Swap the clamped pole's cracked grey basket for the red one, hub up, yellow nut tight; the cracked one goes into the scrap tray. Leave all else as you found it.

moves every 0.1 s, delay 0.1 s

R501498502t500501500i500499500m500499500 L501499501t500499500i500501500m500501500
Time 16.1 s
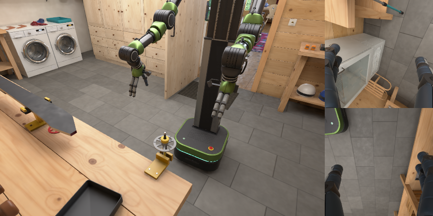C535 R469629484500600500451500413126t500425646i512574647m488574647e505544537 L563616404477588458543548577126t500575645i512426647m488426647e610554489

R496499497495497503500t500509500i500491500m500491500 L500498509499508496500t500491500i500509500m500509500
R489501490488491509500t500512500i500488500m500488500 L499496521497519490500t500488500i500512500m500512500
R484499491484483514500t500511500i500489500m500489500 L498495532496530484500t500489500i500511500m500511500
R484493498483474517500t500510499i500490499m500490499 L497494539495537481500t500489500i500511500m500511500
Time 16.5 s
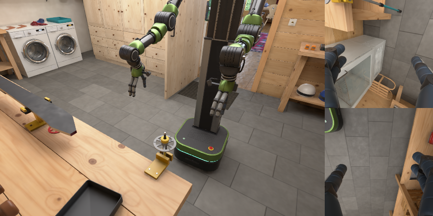C535 R465630481493599490459488409109t500436646i512562647m488562647e508549542 L562616408477589460559545567110t500564646i512437647m488437647e610557494

R488485513488468517500t500511500i500489500m500489500 L497493541495539481500t500489500i500511500m500511500
R494479527493463517500t500511500i500489500m500489500 L497493542496540481500t500489500i500511500m500511500
R502475541500462515500t500512500i500488500m500488500 L498494542497540481500t500489500i500511500m500511500
R509474552506461513500t500511500i500489500m500489500 L498494542497541481500t500495500i500504500m500504500
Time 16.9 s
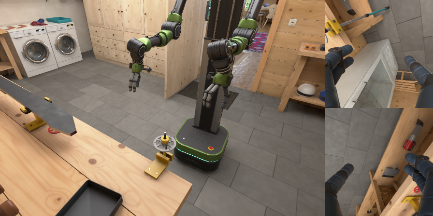C535 R462625485483595475494474404087t500447646i512551647m488551647e516561553 L561614420479591464587534536088t500553646i512448647m488448647e610562502

R516474560511461509500t500511500i500489500m500489500 L499495542498541482500t500483499i500513500m500513500
R520476565515461506500t500511500i500488500m500488500 L499495543498542482500t500497500i500503500m500503500
R523477568516462503500t500512500i500488500m500488500 L499495543499542483500t500484498i500513499m500513499
R525479569517463501500t500512500i500488500m500488500 L499494543499542484500t500506500i500497500m500497500
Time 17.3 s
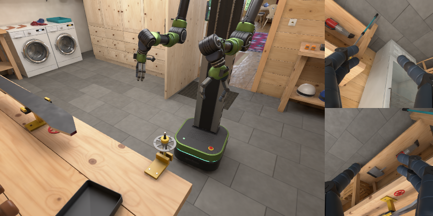C535 R468616507485597480544488411057t500462646i512536647m488536647e530574575 L561612436483594472598512484066t500541646i512458647m488458647e613569516

R525480567516464499500t500505499i500496499m500496499 L499494543499542485500
R525482563514466498500t500516496i500487497m500487497 L499494543500542486500i500493500m500493500
R523483558512468497500t500504499i500497499m500497499 L499495543500543486500
R521485552510470497500t500515496i500488498m500488498 L499495542501543487500
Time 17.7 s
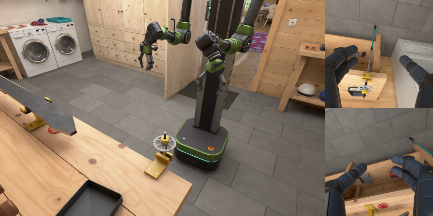C535 R476610528493599491575500434032t500476644i512525645m488525645e540578591 L560610450487597478580497440075t500547646i512455647m488455647e619574527

R518487545508473497500t500498501i500501501m500501501 L499495542501544488500
R516489539507476497500t500496502i500502502m500502502 L499495542501544489500
R514491533505480497500t500492503i500505502m500505502 L499495542501544490500
R512493527504484497500 L499495542502544491500
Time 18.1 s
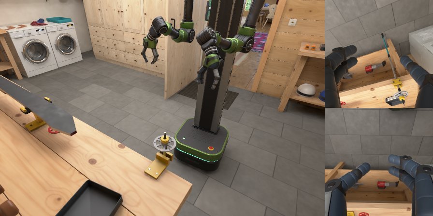C535 R481606542498600498591501458035t500474645i512526647m488526647e547578602 L560609464491598485540489409076t500547646i512454647m488454647e627577535

R508495519502489498500 L499494542503544491500
R505497510 L499495542503544492500
R502498504501497499500 L499495541503544493500
L499495541504544494500
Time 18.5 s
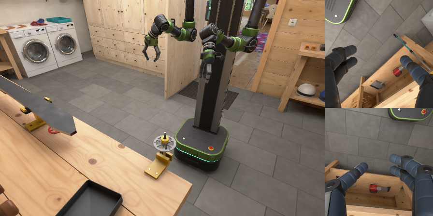C535 R483605547500600499594500467038t500472646i512527647m488527647e550578606 L559607476495599490496490401076t500547646i512454647m488454647e633578540

L499494540504544495500
L498494540505543495500
L499495537504539496500
L499496531504533497500
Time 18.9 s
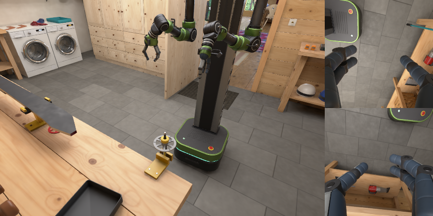C535 R483605547501600500595500468038t500472646i512527647m488527647e550578605 L559606491499600497444497417076t500547646i512454647m488454647e641578545

L500497522503523499500
L500498512502513500500
hold
hold
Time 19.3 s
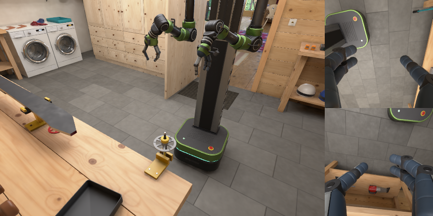C535 R483605547501600500595500468038t500472646i512527647m488527647e550578605 L558605496500600500429500430076t500547646i512454647m488454647e643578546

hold
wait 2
R501499502 L501499502
R502499502 L502499502
R502499502
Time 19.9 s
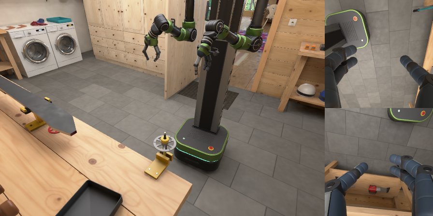C535 R483605547501600500595500468038t500472646i512527647m488527647e550578605 L558605496500600500428500430076t500547646i512454647m488454647e643578546

hold
hold
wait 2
B504500500
B509500501
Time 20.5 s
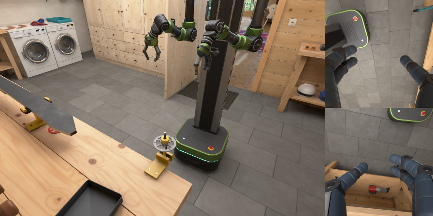C535 R484605547500600500595500468038t500472646i512527647m488527647e550578605 L559605496500600500428500430076t500547646i512454647m488454647e643578546

B516500502
B523499502
B530499502
B535499503
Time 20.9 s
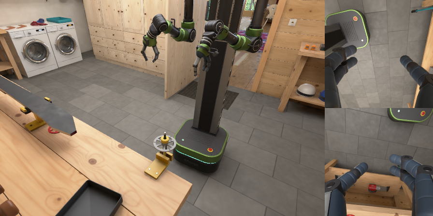C535 R481605541500600500595500468038t500472646i512527647m488527647e547578600 L556605490500600500429499430076t500547646i512454647m488454647e641578541

B540500504
B545499505
B550499505
B554499505
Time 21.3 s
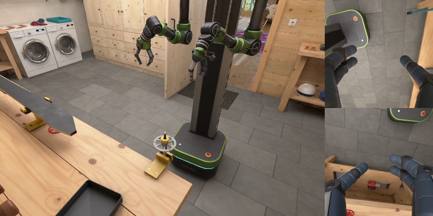C535 R472605524500600500595500469038t500472646i512527647m488527647e539578585 L548605474500600500429500429076t500547646i512454647m488454647e633578527

B557500505
B560499506
B563499506
B565499506
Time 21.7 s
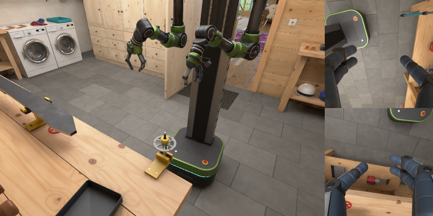C535 R461605500500600500596500471038t500472646i512527647m488527647e527578564 L538605452500600500431500428076t500547646i512454647m488454647e622578507

B565499506
B565499506
B565499506
B565499506
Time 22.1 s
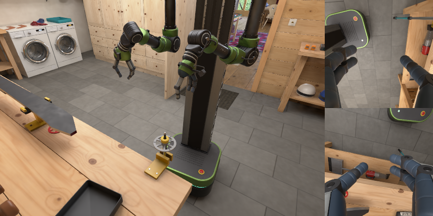C535 R448605470501600500596500473038t500472646i512527647m488527647e511578532 L525605424500600500432500427076t500547646i512454647m488454647e607578478

B563499506
B560499506
B557499505
B553499505
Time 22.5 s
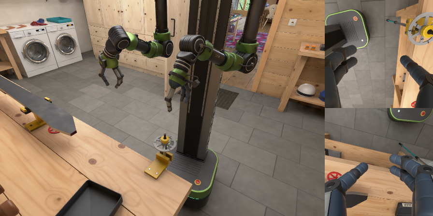C535 R437605445501600500597500474038t500472646i512527647m488527647e499578509 L515605400500600500433500426076t500547646i512454647m488454647e597578456

B549499505
B545499504
B540499504
B534500503
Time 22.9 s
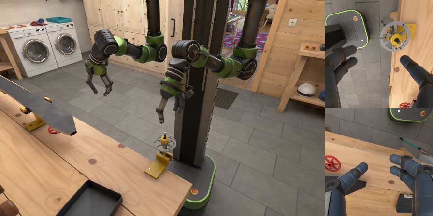C535 R429605427501600500597500476038t500472646i512527647m488527647e491578491 L508605383500600500434500425076t500547646i512454647m488454647e589578439

B528500503
L501499502500500500500 B522500502
B515499502
B509499501
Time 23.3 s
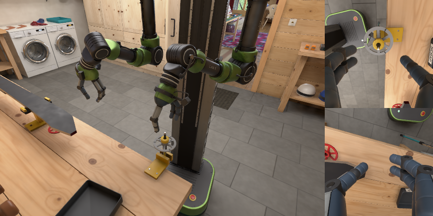C535 R426605418501600500597500476038t500472646i512527647m488527647e487578483 L505605374500600500435500424076t500547646i512454647m488454647e586578432

hold
L501499502
hold
hold
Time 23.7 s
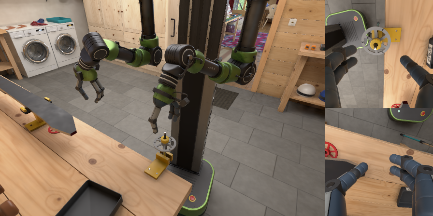C535 R425605417501600500597500476038t500472646i512527647m488527647e486578481 L504605373500600500435500424076t500547646i512454647m488454647e584578430

hold
hold
hold
hold
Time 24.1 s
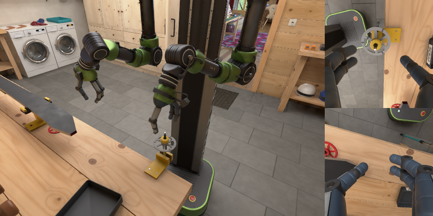C535 R425605416501600500597500476038t500472646i512527647m488527647e486578481 L504605373500600500435500424076t500547646i512454647m488454647e584578430

hold
hold
hold
hold
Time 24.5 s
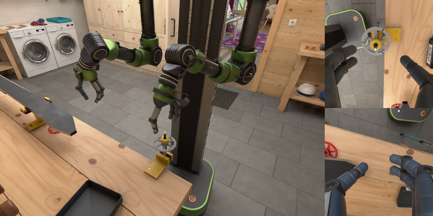C535 R425605417500600500597500476038t500472646i512527647m488527647e486578481 L504605373500600500435500424076t500547646i512454647m488454647e584578430

L501511502t500498500i500502500m500502500
L502523505t500489500i500511500m500511500
L503534507t500488500i500512500m500512500
L503537507t500488500i500512500m500512500
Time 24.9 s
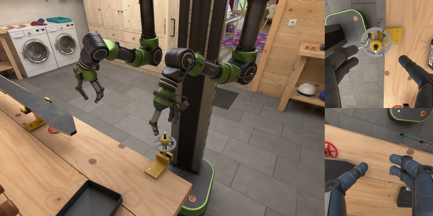C535 R425605416501600500597500476038t500472646i512527647m488527647e486578481 L504611374500600500435500424061t500539646i512461647m488461647e586578431

L503536505t500488500i500512500m500512500
L502533503t500488500i500512500m500512500
L501527501t500488500i500512500m500512500
L501521501t500489500i500512500m500512500
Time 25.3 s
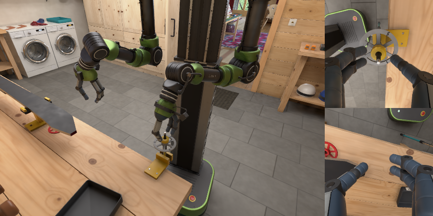C535 R425605417500600500597500476038t500472646i512527647m488527647e486578481 L505621375500600500435500424037t500527646i512473647m488473647e589578433

L501513501t500491497i500507498m500507498
Lt500480492i500515495m500515495
Lt500471485i500520491m500522491
Lt500471485i500521492m500523491
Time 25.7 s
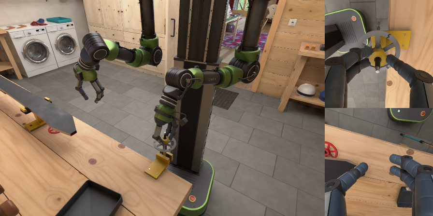C535 R425605416501600500597500476038t500472646i512527647m488527647e486578481 L504625375500600500435500424022t500520644i512482645m488480646e589578433

Lt500470484i500521491m500524490
hold
Li500522491m500525490
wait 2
L502501502500497500500
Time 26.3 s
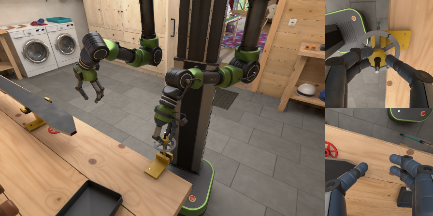C535 R425605416501600500597500476038t500472646i512527647m488527647e486578481 L504625375500600500435500424021t500519644i512482645m488480646e589578433

L502501502500479500500
L502501502500459500500
L502501502500443500500
L501501502500435500500
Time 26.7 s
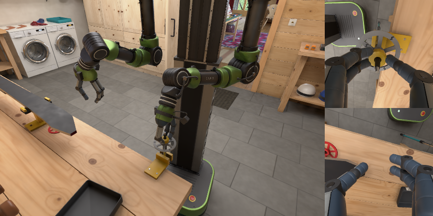C535 R425605416501600500597500476038t500472646i512527647m488527647e486578481 L505625375500600501456501410021t500519644i512482645m488480646e588578432

L501501502499433500500
L501500502499436499500
L500500501499453499500
hold
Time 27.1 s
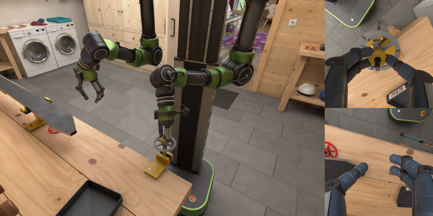C535 R425605416500600500597500476038t500472646i512527647m488527647e486578481 L505625375499600500527501404021t500519644i512482645m488480646e580578428

hold
hold
hold
hold
Lt500485494i500511496m500513496
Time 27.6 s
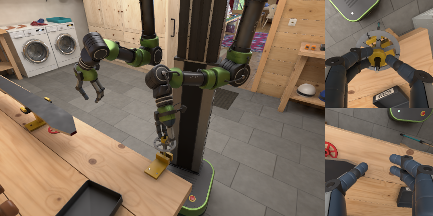C535 R425605417500600500597500476038t500472646i512527647m488527647e486578481 L505625375500600500541500409021t500519644i512482645m488480646e576578426

Lt500501500i500501500m500501500
Lt500501500i500499500m500499500
Lt500502500i500498500m500497500
Lt500503500i500496500m500496500
Lt500508500i500491500m500492500
Lt500518501i500486501m500484500
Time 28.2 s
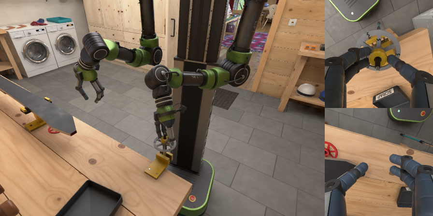C535 R425605417501600500597500476038t500472646i512527647m488527647e486578481 L505625375500600500541500409029t500523644i512478646m488477646e576578426

Lt500524501i500477501m500477500
Lt500527501i500476501m500474500
Lt500528500i500471500m500472500
Lt500527500i500472500m500471500
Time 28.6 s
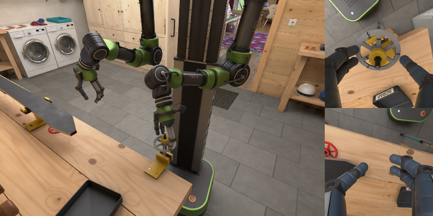C535 R425605417501600500597500476038t500472646i512527647m488527647e486578481 L505625375500600500541500409080t500550646i512454647m488452647e576578426

L501500501t500521500i500476500m500483501
Li500485499
Li500494499m500496499
Lm500496499
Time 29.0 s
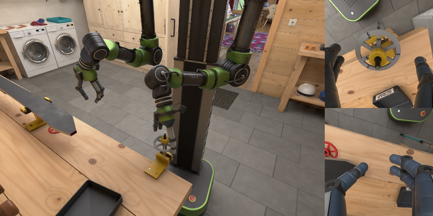C535 R425605417501600500597500476038t500472646i512527647m488527647e486578481 L505625375500600500541500409126t500575646i512426647m488430647e576578426

L496500513
L487501533
L485502546
L493501544
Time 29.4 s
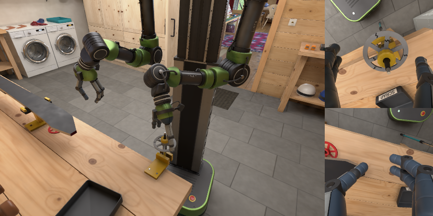C535 R425605416500600500597500476038t500472646i512527647m488527647e486578481 L502626380500600500541500409126t500575646i512426647m488426646e576578426

L502500536
L505500529
L500500525t500497501
L493500523t500494502
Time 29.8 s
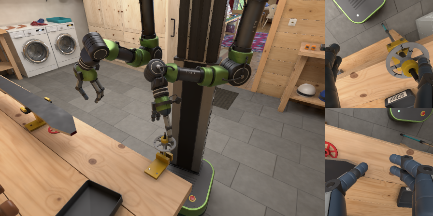C535 R425605416501600500597500476038t500472646i512527647m488527647e486578481 L502626392500600499541499409126t500580644i512426647m488426646e578578428

L484499519
L477499512t500494502
L474499502
L473499491t500496501
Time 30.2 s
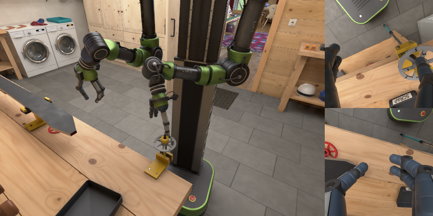C535 R425605417500600500597500476038t500472646i512527647m488527647e486578481 L499626398501600499543499410126t500574646i512426647m488426646e576578428

L481500482
L491500477t500502499
L502499477t500504499
L512499479t500506498
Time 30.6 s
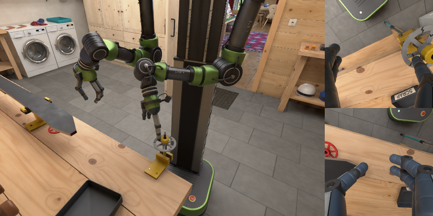C535 R424605416501600500597499476038t500472646i512527647m488527647e486578481 L491626392500600500541500409126t500569647i512426646m488426646e569577426

L520499485t500507498
L525499491t500508497
L528500500t500508497
L528499510t500504498
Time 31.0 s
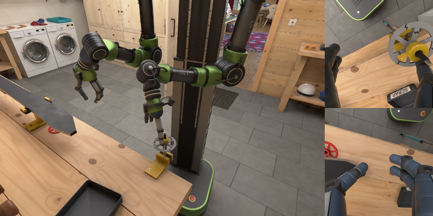C535 R424605416501600500597499476038t500472646i512527647m488527647e486578481 L495626387500600500539500408126t500578644i512426646m488426646e572578426

L521499518
L512499522t500497502
L501500523t500496502
L492500521t500495503
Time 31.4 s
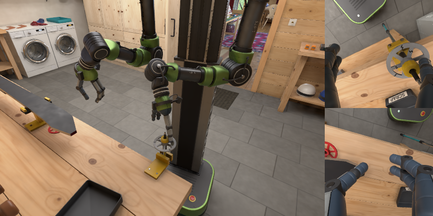C535 R426605417500600500597500476038t500472646i512527647m488527647e486578481 L502626393500600500541500409126t500580643i512426646m488426646e579578428

L484500517t500494503
L478499511t500493503
L474499502t500493503
L473499492t500493503
